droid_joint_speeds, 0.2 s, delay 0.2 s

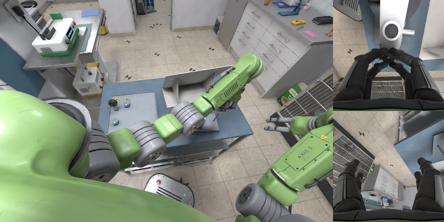R joints 20 -26 87 75 125 142 14, 493 -351 280, 41 -15 -90, 3 99 -15, 126, tips 18 -74 147, 18 74 147, -18 74 147, -18 -74 147. L joints -31 45 23 44 121 147 1, 585 -102 195, 0 0 -100, 87 49 0, 2, tips 19 9 146, 18 -9 146, -18 -8 146, -18 9 146. Torso joints 778. Base. Head 23 57. Camera 98 25 761, 50 21 -84, 39 -92 0

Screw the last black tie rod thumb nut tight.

[0.00, 0.00, 0.00, 0.00, 0.00, 0.00, 0.00, 0.00, 0.000, 0.000, 0.000, 0.000, 0.000, 0.000, 0.000, 0.000, 0.000, 0.000, 0.000, 0.000, 0.00, -0.07, 0.31, -0.34, 0.15, -0.20, -1.81, 0.99, 0.000, 0.000, 0.000, 0.000, 0.000, 0.000, 0.000, 0.000, 0.000, 0.000, 0.005, -0.002, 0.000, 0.000, 0.000, 0.00, 0.00, 0.00]
